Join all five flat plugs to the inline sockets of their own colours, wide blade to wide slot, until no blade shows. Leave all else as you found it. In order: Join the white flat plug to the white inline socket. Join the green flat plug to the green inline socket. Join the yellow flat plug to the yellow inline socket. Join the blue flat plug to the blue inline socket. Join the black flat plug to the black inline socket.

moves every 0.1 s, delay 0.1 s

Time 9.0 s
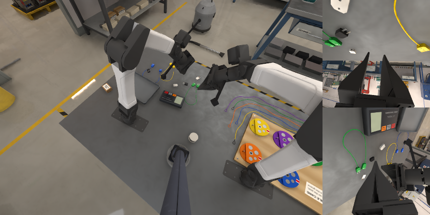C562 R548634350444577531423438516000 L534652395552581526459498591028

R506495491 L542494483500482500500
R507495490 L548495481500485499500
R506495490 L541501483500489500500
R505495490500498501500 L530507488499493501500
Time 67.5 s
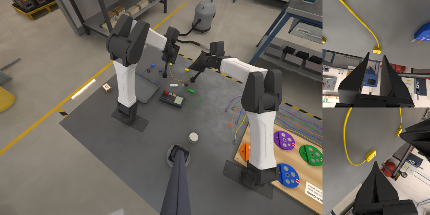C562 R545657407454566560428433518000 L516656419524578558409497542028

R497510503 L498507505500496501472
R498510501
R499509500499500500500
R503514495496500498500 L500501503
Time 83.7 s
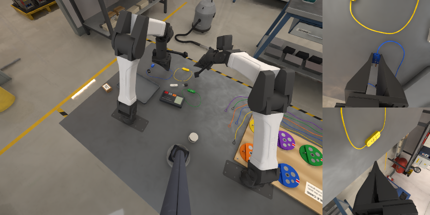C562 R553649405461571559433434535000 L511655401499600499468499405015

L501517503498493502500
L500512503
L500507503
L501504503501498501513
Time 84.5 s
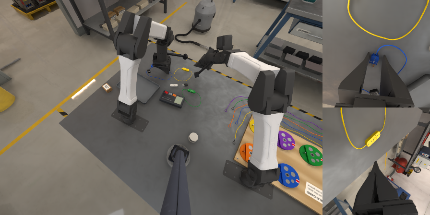C562 R553649405461571559433434535000 L512659401497600496475495403028

hold
hold
hold
hold
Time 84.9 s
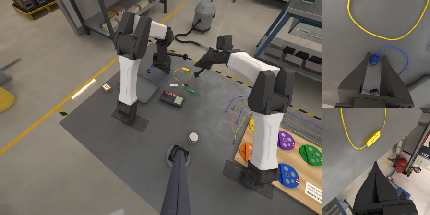C562 R553649405461571559433434535000 L511659401497600495475495403028

hold
hold
hold
hold
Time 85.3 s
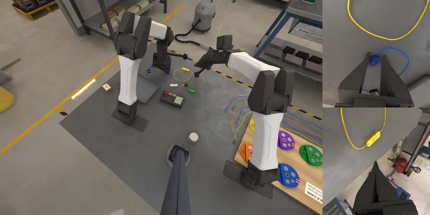C562 R553649405461571559433434535000 L511659401497600495475495403028

hold
hold
L501503505
R499498502500503502500 L499499501501501501500
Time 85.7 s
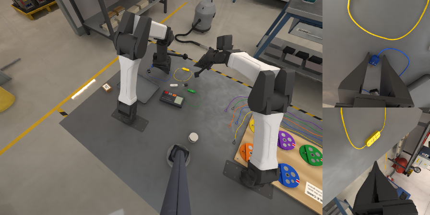C562 R553649405461571559433434535000 L511659401497600495475495403028

R495497504500505503500 L497495498500504501500
R486498505500506505500 L496487500502512500500
R477498507500507507500 L494479503506522498500
R468499506499508508500 L489472509511533497500
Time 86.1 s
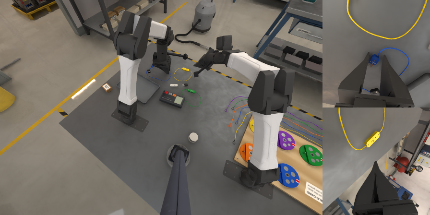C562 R552649405461571559435434537000 L511658401497600496473495404028

R462501504498508509500 L482470513515542497500
R461504502497509510500 L476473518519549498500
R460504501497509510500 L473477522522553500500
R460504501497509511500 L471484522524554504500
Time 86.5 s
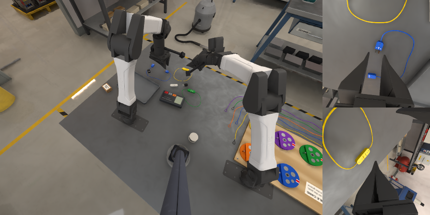C562 R540649405458569559443429542000 L507649404502600509443509419028

R460503502497509511500 L470489523526555507500
R460502503496508511500 L469491525527554511500
R460503502496508511500 L469492528528553514500
R461503501496507510500 L470493532530552517500
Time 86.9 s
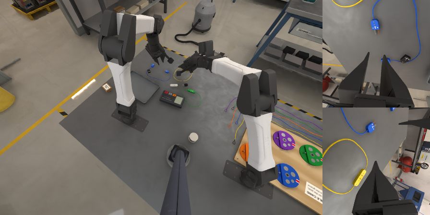C562 R527651403455567559452426547000 L498646408506596528412518456028

R463504499496506509500 L471497533530549519500
R469507500 L472505526527544519500
R476509501498503505500 L474513519521537518500
R485511504 L480517513514527515500
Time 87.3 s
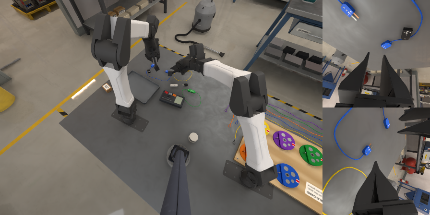C562 R516652402452566557459425552000 L489647412508589545400509500028

R491511505 L486518511508518511500
R496508506 L492513511504510507500
R498505506 L496510510
hold
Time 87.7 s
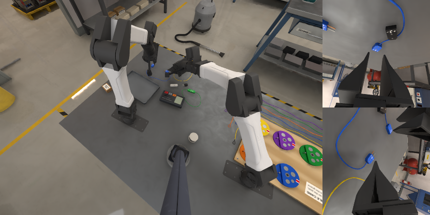C562 R513656402451566557461425553000 L485653414508587549402498519028

hold
hold
hold
R500505504500500501500 L501502503500509501500
R500508504499499501500 L504503503499517500500
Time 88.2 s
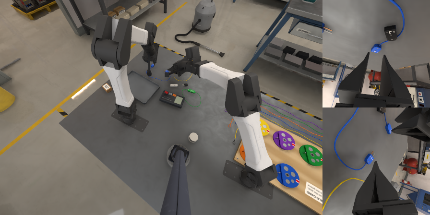C562 R513656403451566557461425553000 L485654414508587549402498520028

R499510504 L505504505499521500500
R498511502499498502500 L506504505499521499500
R496511500 L505504505499518500500
R495511499499498501500 L504504504499514500500
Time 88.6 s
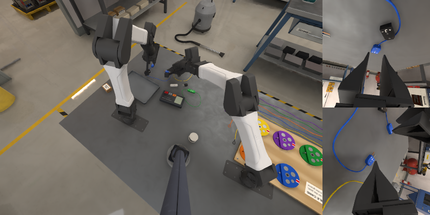C562 R513658404451566557461425553000 L485655416513587547405497532028

R494508499 L503506503499510500500
R496507500500499500500 L502509502498506500500
R502515495497500497500 L501510501497504500500
R509527489493501493500 L501508502498502500472
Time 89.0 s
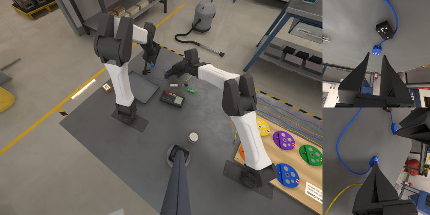C562 R512661404450566556461425554000 L486657416518588544409497542028

R515540481487501489500
R521552473483501486500
R525560465479501483500 L501502500
R529567458476501481500
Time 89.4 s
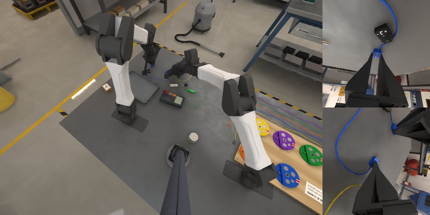C562 R512662404451567556460426554000 L486658417518589543410498543015

R529567457475501481500
R528565458476501481500
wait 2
L499499496498501500500
L498496493496501501500
R528563459 L497487490
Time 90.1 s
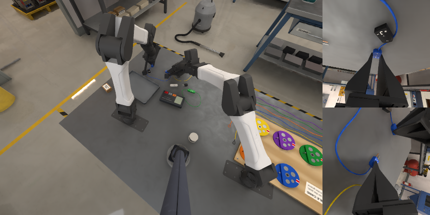C562 R513663403451568555460427555000 L486658417518589543410498543015

L497477488495503502500
L497468485495507502500
L498464480494514504500
L498465468491526506500
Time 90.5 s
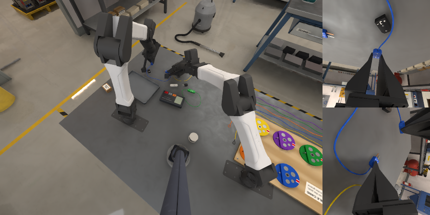C562 R513663403451568555460427555000 L486651416518589541411498545015

L498468457489538508500
L500473451488548508500
L503479451487556508500
L507487458488561505500
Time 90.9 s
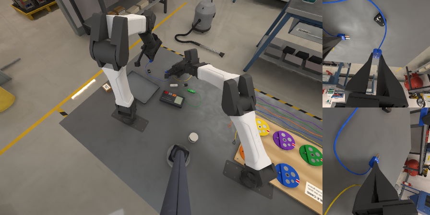C562 R513663403451568555460427555000 L486641408523592531428495569015

L511492467489564502500
L514498474490565498500
L517502480491565495500
L520504485492565491500
